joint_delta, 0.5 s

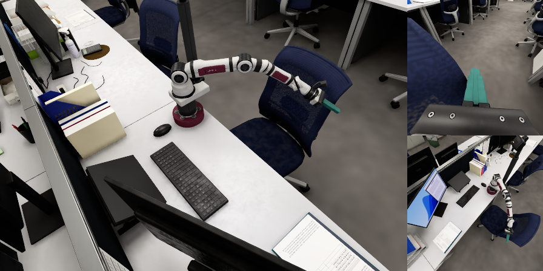R joints -52 79 46 85 -22 124, 518 539 65, 75 45 -49, 46 -88 -11, 0. Camera 932 -444 1010, -57 32 -76, 59 80 -11

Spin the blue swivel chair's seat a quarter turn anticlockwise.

R473521460533503475500
